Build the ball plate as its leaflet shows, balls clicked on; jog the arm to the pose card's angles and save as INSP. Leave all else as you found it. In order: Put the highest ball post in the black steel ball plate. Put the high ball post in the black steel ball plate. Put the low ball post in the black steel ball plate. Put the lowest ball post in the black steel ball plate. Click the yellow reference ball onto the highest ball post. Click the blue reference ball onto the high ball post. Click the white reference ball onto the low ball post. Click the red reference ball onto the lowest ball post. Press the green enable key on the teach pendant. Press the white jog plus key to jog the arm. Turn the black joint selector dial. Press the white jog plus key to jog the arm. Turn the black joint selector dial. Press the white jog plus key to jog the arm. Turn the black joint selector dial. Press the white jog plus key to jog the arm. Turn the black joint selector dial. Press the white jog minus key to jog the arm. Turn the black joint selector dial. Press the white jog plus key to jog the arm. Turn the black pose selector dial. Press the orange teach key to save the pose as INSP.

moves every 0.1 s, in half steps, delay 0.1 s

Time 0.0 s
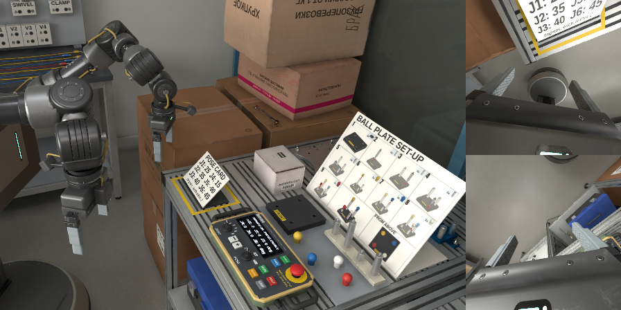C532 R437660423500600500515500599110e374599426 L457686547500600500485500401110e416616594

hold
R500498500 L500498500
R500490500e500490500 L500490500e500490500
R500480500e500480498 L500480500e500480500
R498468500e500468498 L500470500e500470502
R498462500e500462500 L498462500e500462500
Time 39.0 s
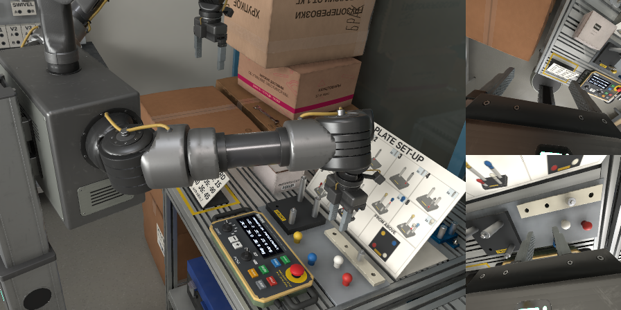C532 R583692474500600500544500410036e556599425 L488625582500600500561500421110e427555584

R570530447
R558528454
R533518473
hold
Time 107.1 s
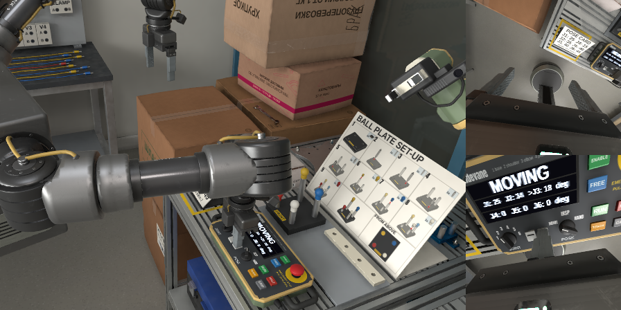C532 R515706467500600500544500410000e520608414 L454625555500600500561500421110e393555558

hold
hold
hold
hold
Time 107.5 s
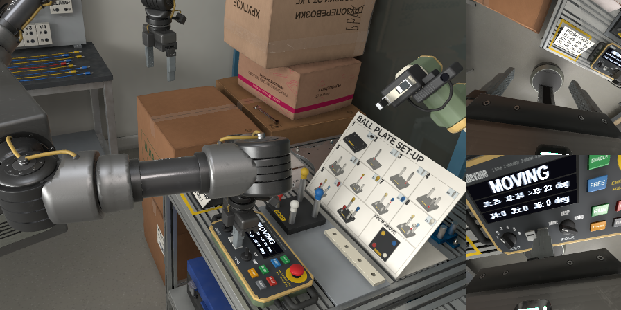C532 R515706467500600500544500410000e520608414 L454625555500600500561500421110e393555558

hold
hold
hold
hold
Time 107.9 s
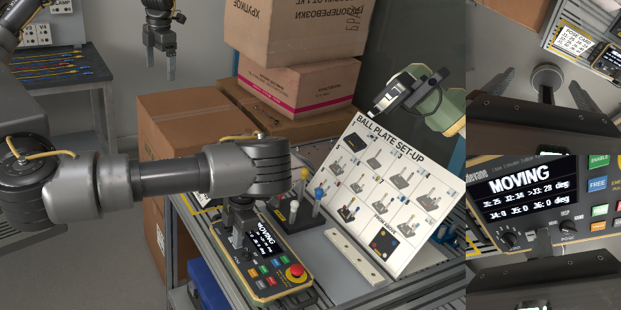C532 R515706467500600500544500410000e520608414 L454625555500600500561500421110e393555558

hold
hold
hold
hold
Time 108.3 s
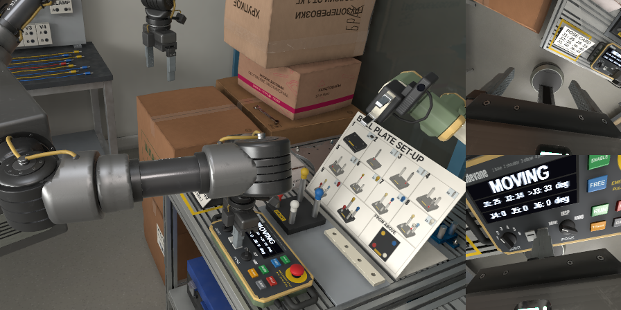C532 R515706467500600500544500410000e520608414 L454625555500600500561500421110e393555558

R500504500
R500496500
R500488500
hold
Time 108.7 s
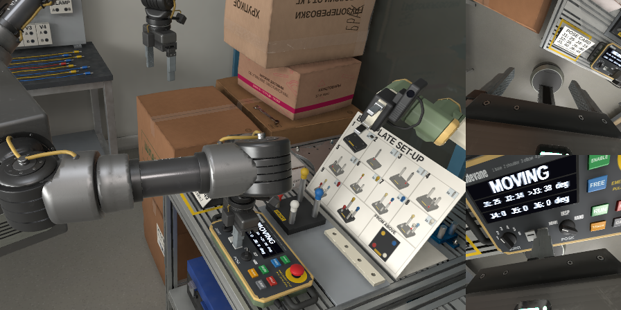C532 R515706467500600500544500410000e520607414 L455625555500600500561500421110e393555558

R500494500
hold
hold
hold
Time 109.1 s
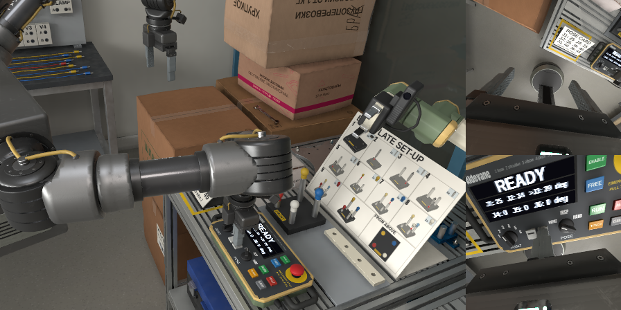C532 R515705467500600500544500410000e520606414 L455625555500600500561500421110e393555558

R498482504500486498500
R494466512500470498540
R483468535500462500500
R474484555500466500500
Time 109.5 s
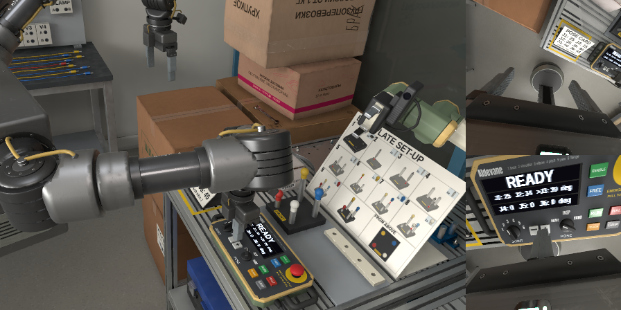C532 R515700469501600500556500417000e520604414 L455625555500600500561500421110e393555558

R469496573500478500500
R469502573
R478518549
R491530518e491516526
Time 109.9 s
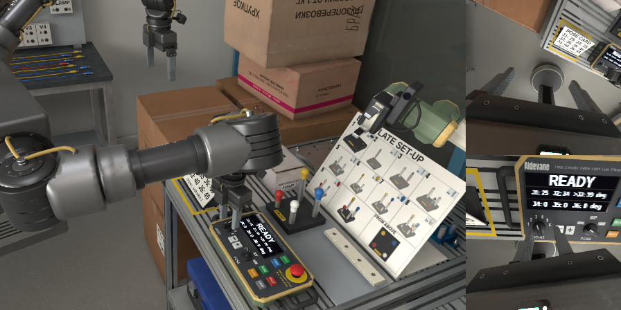C532 R509700483500600500566500425040e516603427 L455625556500600500561500421110e393555558

R500534500
R502526496
R498518498
hold
